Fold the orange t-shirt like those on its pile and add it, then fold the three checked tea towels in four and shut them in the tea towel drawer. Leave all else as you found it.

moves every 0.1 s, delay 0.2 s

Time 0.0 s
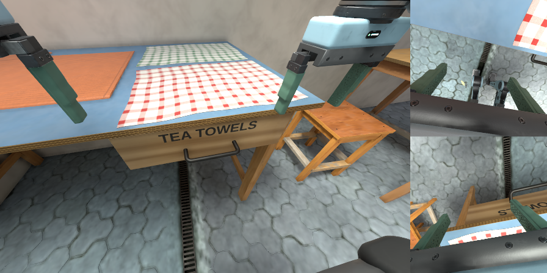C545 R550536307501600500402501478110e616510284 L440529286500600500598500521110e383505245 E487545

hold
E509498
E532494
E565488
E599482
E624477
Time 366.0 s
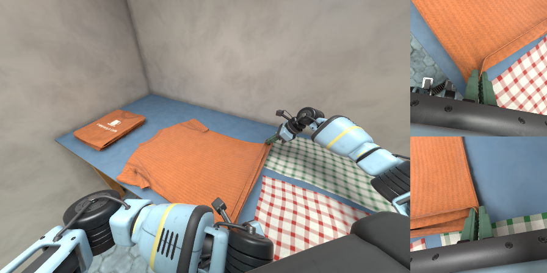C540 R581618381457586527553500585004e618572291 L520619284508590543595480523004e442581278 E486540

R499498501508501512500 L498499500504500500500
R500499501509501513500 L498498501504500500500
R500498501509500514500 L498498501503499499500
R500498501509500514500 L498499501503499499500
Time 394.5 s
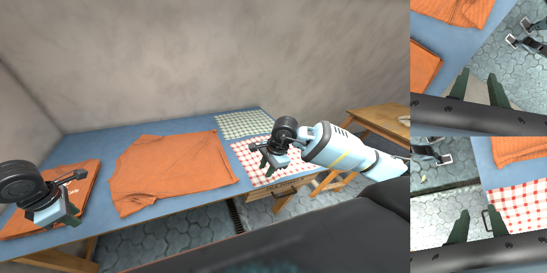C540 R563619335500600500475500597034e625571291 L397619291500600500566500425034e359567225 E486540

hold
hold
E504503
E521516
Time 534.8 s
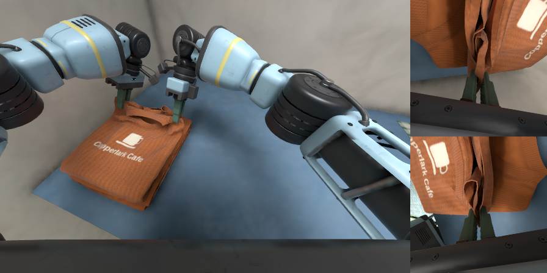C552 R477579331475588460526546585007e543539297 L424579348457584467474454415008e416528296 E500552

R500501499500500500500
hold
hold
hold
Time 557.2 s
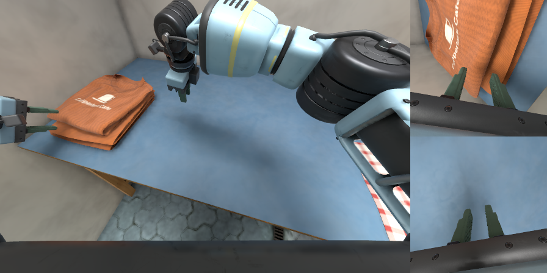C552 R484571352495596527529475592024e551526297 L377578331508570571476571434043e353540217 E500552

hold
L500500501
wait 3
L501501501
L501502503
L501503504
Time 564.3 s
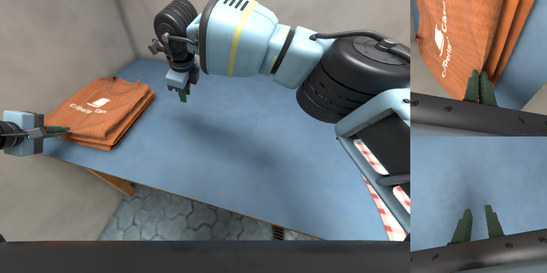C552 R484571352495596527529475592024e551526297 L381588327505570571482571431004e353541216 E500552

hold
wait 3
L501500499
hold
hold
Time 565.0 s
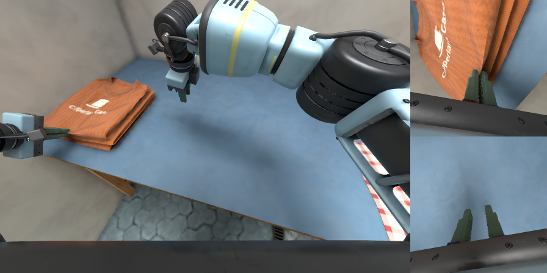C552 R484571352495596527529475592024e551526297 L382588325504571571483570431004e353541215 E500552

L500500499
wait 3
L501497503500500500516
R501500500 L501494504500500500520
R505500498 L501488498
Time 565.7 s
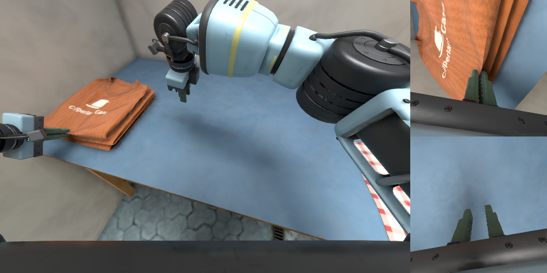C552 R484571352495596527529475592024e551526297 L383588325504571571483570431004e353541215 E500552

R512500496 L500483490500500501503
R522498493497498499500 L503478485497500501500
R532497491494496498504 L506476484495500501500
R540496490492496497500 L509477485494500502500
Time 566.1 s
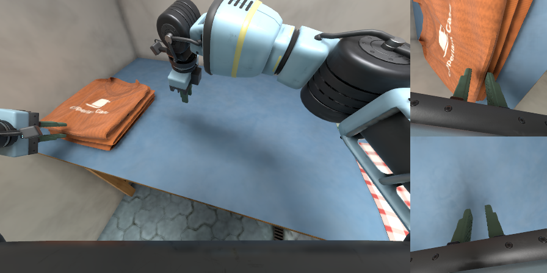C552 R486571351495596527529475593024e555526298 L383583324503571570483570431026e353540214 E500552

R544495489492496497500 L511479486493500502504
R545494488492495497500 L513482489493500502500
R545495488492495497500 L514487490493499502500
R544496488494496498500 L514492492491498501500
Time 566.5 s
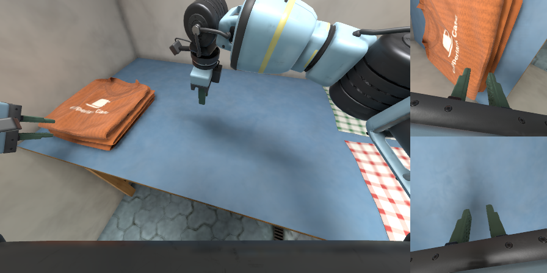C552 R502570347498598517523484596028e568525298 L386573317502577564481563425030e353540213 E500552

R542498487496496499503 L514495494490498500500
R541499487497496499500 L515497495489497499500
R541499486498497499500 L515497496489496499500
R541498487498497499500 L516498498488496499500
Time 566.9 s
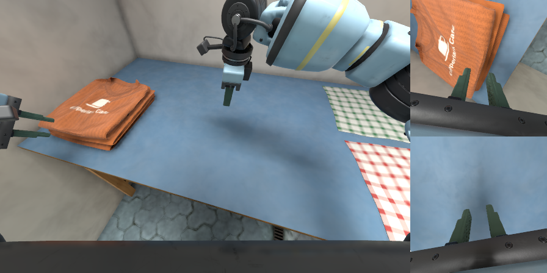C552 R521568341499600509516491598031e584525295 L392569314499584554481553417030e353538220 E500552

R541499487498497500500 L517498499488496499503
R540499486498497500500e534499481 L517498501489496499500e507489528
R541499486498497500500 L518498502489496499500e508488529
R541499486498497499500 L518499503489496499500e510488530
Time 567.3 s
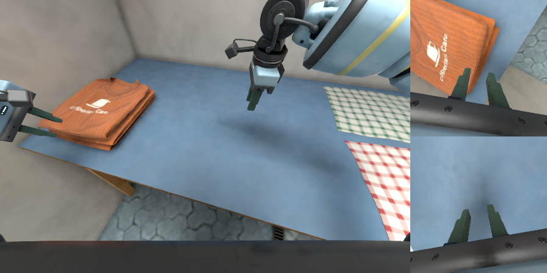C552 R539567335500600506511494599031e600527289 L399568312498592539487538408033e355535232 E500552

R541500486498497499503 L519500505488497498500
R540498486498496500500 L520499507488497498500
R541499486498496500500 L521499508489496499500
R541500486498497500500 L522500510489496499500
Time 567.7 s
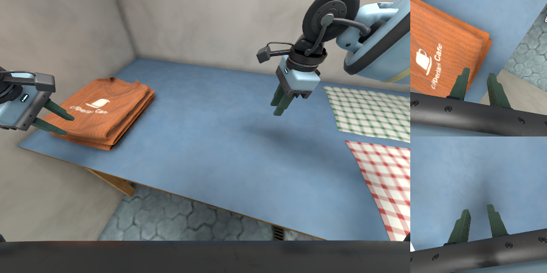C552 R556567329500600503506497600033e614527280 L407567314498597523493522403033e359530245 E500552

R540500486498497500500 L521500511489496499500
R532500489e518501479 L517500510491497499500
R521500492499498499500e512499485 L512500508494498500500
R510499496 L506500504
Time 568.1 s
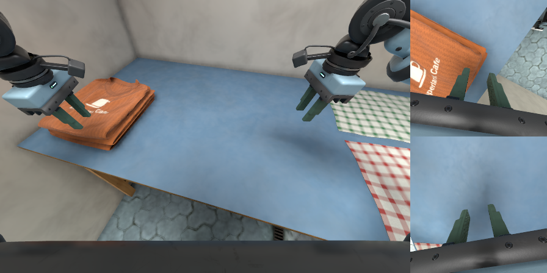C552 R573567323499600501501499600034e626529269 L416567318499600506499506400033e366527259 E500552

R503500499
hold
hold
R500500500
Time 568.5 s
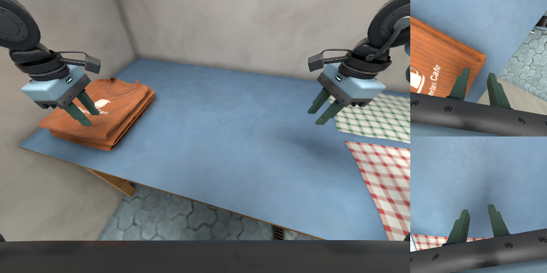C552 R579567320500600500499500600034e629530265 L419567320499600500501500400033e369526264 E500552

hold
L499500501
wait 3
B500498500
B498493498
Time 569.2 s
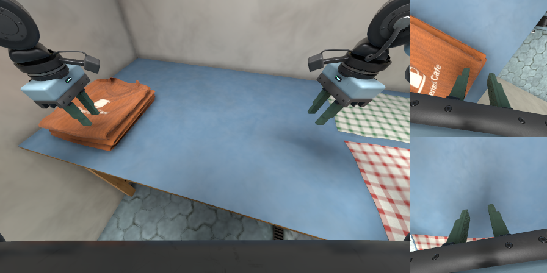C552 R579567321500600500499500600034e629530265 L419567320499600500501500400033e369526264 E500552

B496485496
L501499499500500500500 B494478493
L502499499 B492472492
B491469491
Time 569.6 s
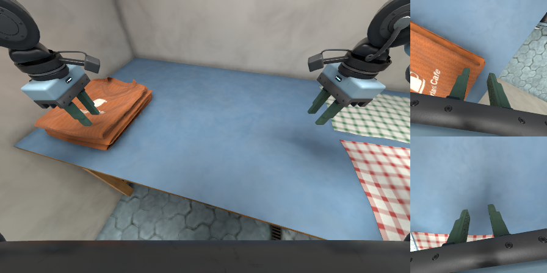C552 R579567320501600500499500600034e628530266 L419568320499600500500500400033e368526264 E500552

B491468491
B492468491
B492471492
B493476493
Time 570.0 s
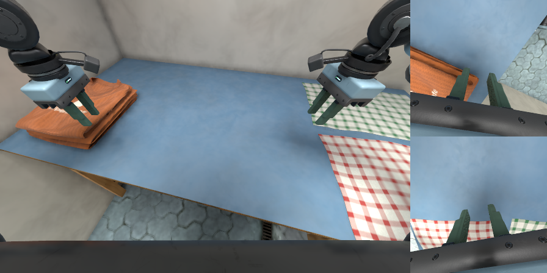C552 R579567321500600500499500600034e627530266 L419567320499600500501500400033e367526264 E500552

B495483495
B498491497
hold
B500500500
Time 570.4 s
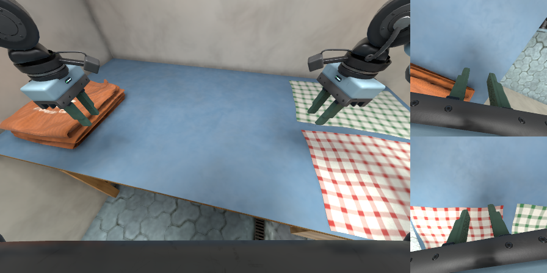C551 R579567321500600500499500600034e628530266 L419567320499600500501500400033e368526264 E500552

B499499500
B499497499
B499495499
B499494499
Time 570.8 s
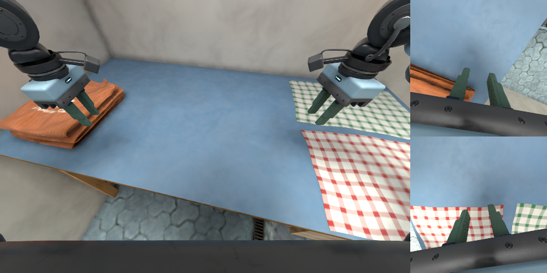C552 R579567320500600500499500600034e629530266 L419568320499600500501500400033e369526264 E500552

B498494498
B498494498
B498493498
B498492498
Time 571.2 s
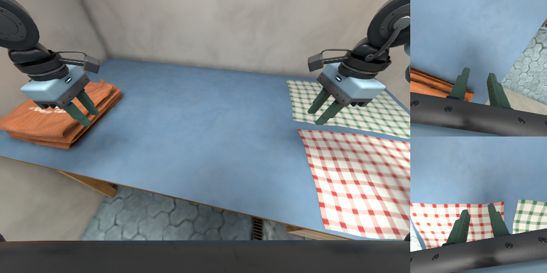C552 R579567320500600500499500600034e628530266 L419567320499600500501500400033e369526264 E500552

B498491497
B498491497
B497490497
B497490498
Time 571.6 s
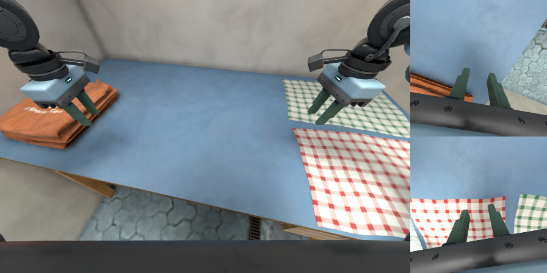C552 R579567321500600500499500600034e628530266 L419567320499600500501500400033e369526264 E500552

B497490498
B497490497
B497489497
B497489497
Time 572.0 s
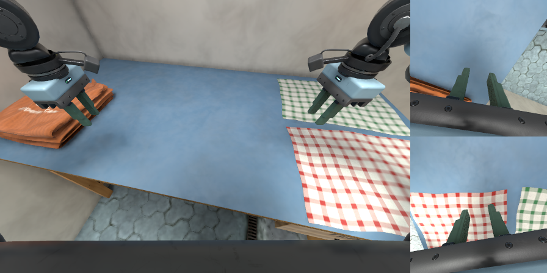C552 R579567321500600500499500600034e628530266 L419567320499600500501500400033e369526264 E500552

B498490497
B498490497
B497490497
B497491497
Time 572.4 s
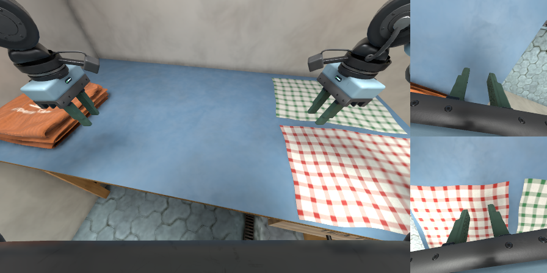C552 R579567321500600500499500600034e628530266 L419567320499600500501500400033e368526264 E500552

B498492497
B498492498
B498492498
B498493498
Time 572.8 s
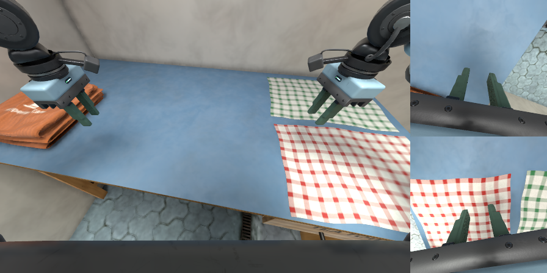C551 R579567321500600500499500600034e628530266 L419567320499600500501500400033e369526264 E500552

B498494498
B499495499
B499496499
B499497499
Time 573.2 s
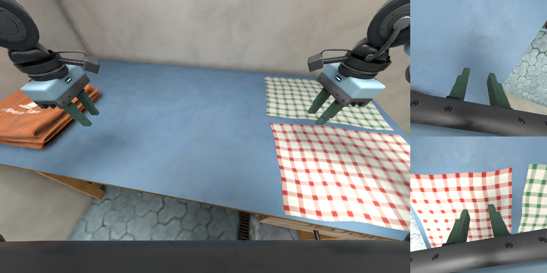C552 R579567321500600500499500600034e628530266 L419567320499600500501500400033e369526264 E500552

hold
hold
B500499500
hold
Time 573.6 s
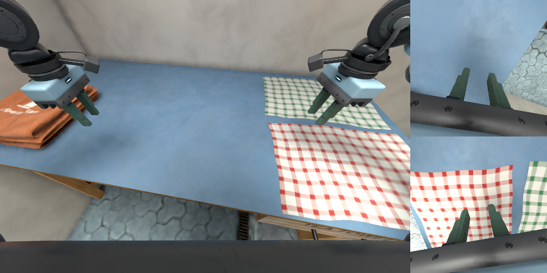C552 R579567321500600500499500600034e629530266 L419567320499600500501500400033e369526264 E500552

hold
B500499500
hold
B499498499
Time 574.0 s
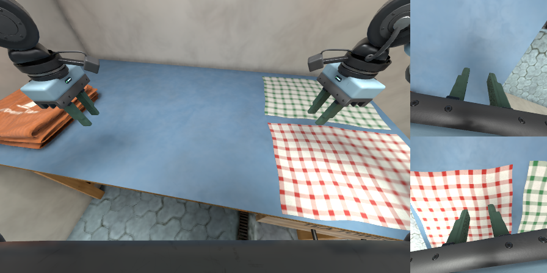C552 R579567321500600500499500600034e629530266 L419567320499600500501500400033e369526264 E500552

B499498499
B499497499
B499497499
B499497499
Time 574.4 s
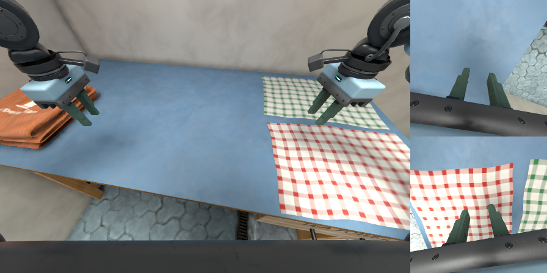C552 R579567321500600500499500600034e629530266 L419567320499600500501500400033e369526264 E500552

B499497499
B499496499
B499496499
B499496499
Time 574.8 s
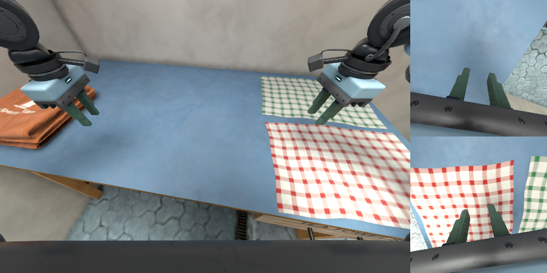C552 R579567321500600500499500600034e629530266 L419567320499600500501500400033e369526264 E500552

B499496499
B499495499
B499495499
B499495498
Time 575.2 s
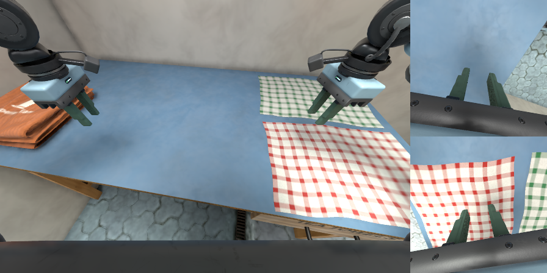C552 R579567321500600500499500600034e629530266 L419567320499600500501500400033e369526264 E500552

B499495498
B499495499
B498495499
B498495498
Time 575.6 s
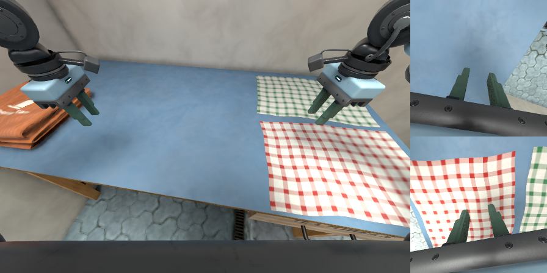C552 R579567321500600500499500600034e629530266 L419567320499600500501500400033e369526264 E500552

B498495498
B499495499
B499494499
B499494498
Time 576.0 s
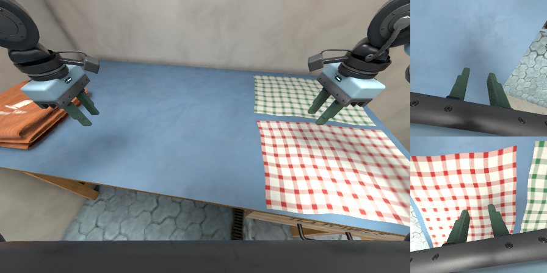C552 R579567321500600500499500600034e628530266 L419567320499600500501500400033e369526264 E500552

B498495498
B498495499
B499495499
B499495499
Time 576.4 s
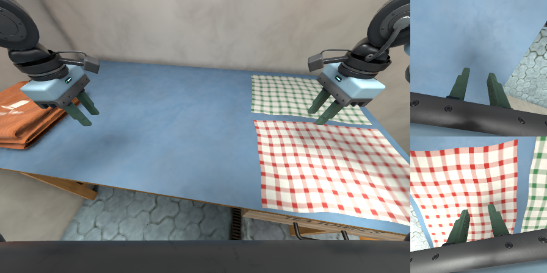C552 R579567321500600500499500600034e628530266 L419567320499600500501500400033e369526264 E500552

B499495498
B499495498
B499496499
B499496499
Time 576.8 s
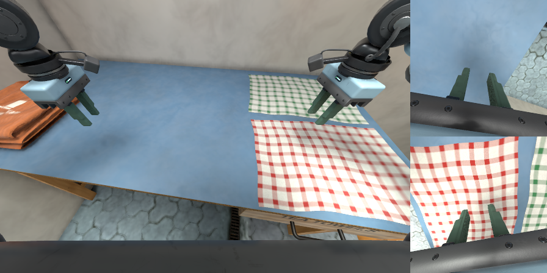C552 R579567321500600500499500600034e628530266 L419567320499600500501500400033e369526264 E500552

B499496499
B499496499
B499497499
B499497499
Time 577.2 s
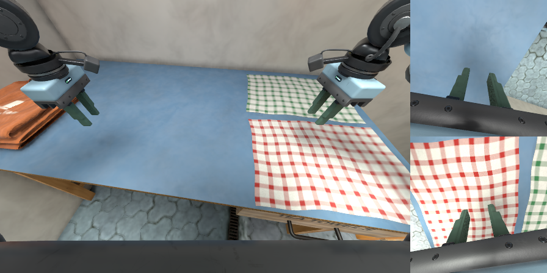C552 R579567320500600500499500600034e629530266 L419567320499600500501500400033e369526264 E500552

B499497499
hold
B499498500
hold
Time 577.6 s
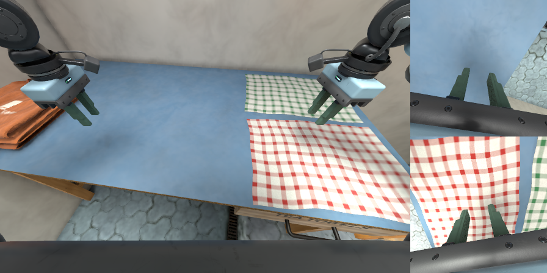C552 R579567321500600500499500600034e629530266 L419567320499600500501500400033e369526264 E500552

B500498499
hold
hold
hold
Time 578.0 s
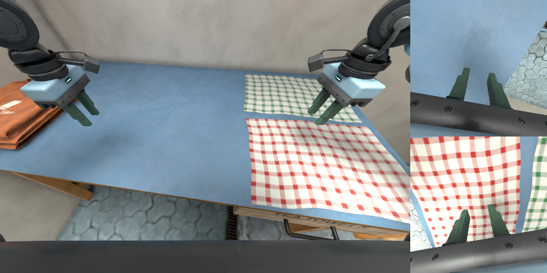C552 R579567321500600500499500600034e629530266 L419567320499600500501500400033e369526264 E500552

B499499500
B498496499
B498492498
B497488497
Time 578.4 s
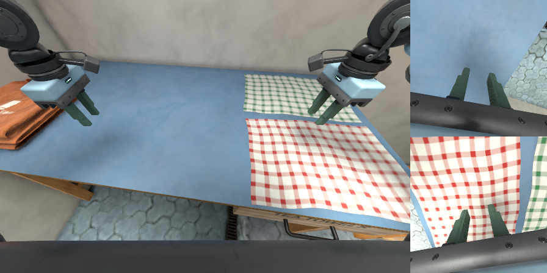C552 R579567320500600500499500600034e629530266 L419568320499600500501500400033e369526264 E500552

B496484496
B495481494
B494478493
B493475493
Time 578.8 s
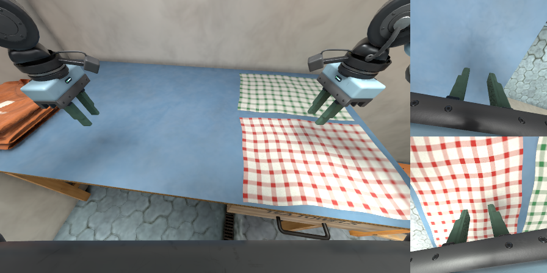C552 R579567320500600500499500600034e628530266 L419568320499600500501500400033e368526264 E500552

B492471492
B491469491
B491467491
B491465490
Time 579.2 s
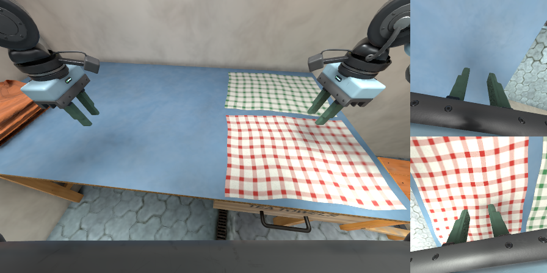C552 R579567320500600500499500600034e627530266 L419568320499600500501500400033e367526264 E500552

B490463490
B489462489
B489462489
B489462489
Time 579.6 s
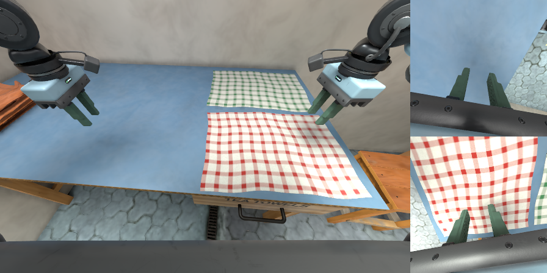C552 R579567320500600500499500600034e627530266 L419568320499600500501500400033e367526264 E500552

B489461489
B490461489
B490462489
B490464490
